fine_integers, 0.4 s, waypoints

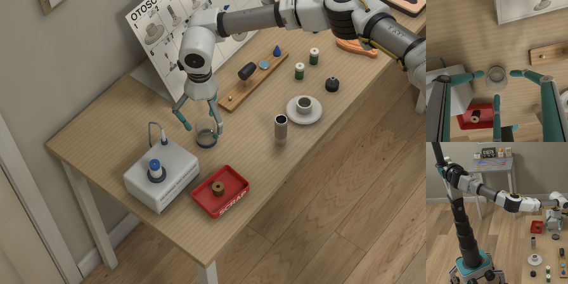R 560 -508 847, 0 1 -100, -98 -20 0, 71, tips 0 -42 199, 36 21 199, -36 21 199. Base. Camera 362 588 2350, 9 -57 -82, -99 -8 -6
55955,-50810,84739,-24337,19787,90,7066,0,-4165,19918,3636,2067,19907,-3605,2099,19922,0,0,0

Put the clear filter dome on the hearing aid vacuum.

55875,-50842,82446,-24328,19794,52,5604,0,-3375,19920,2951,1716,19911,-2910,1690,19925,-10,3,3
